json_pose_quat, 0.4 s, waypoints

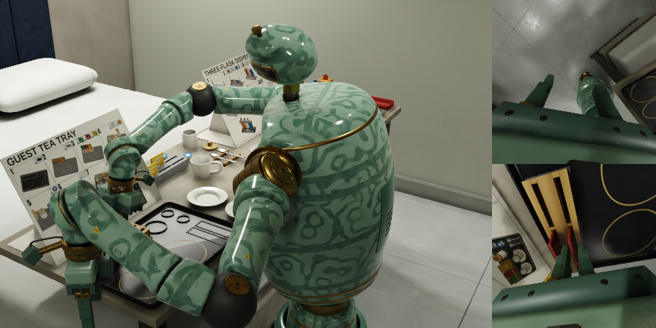R 515 125 71, 5 19 -98, -97 24 -1, 15. L 329 532 198, 0 0 -100, 38 -93 0, 70. Base. Camera -199 1261 903, 28 -85 -44, -95 -31 0
{"right": {"position": [0.515, 0.125, 0.071], "rotation": [0.080, -0.615, 0.782, 0.057], "gripper": 0.015}, "left": {"position": [0.329, 0.532, 0.198], "rotation": [0.002, 0.981, 0.192, 0.000], "gripper": 0.070}, "base": [0.000, 0.000, 0.000]}

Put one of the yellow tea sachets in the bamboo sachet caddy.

{"right": {"position": [0.516, 0.118, 0.105]}}
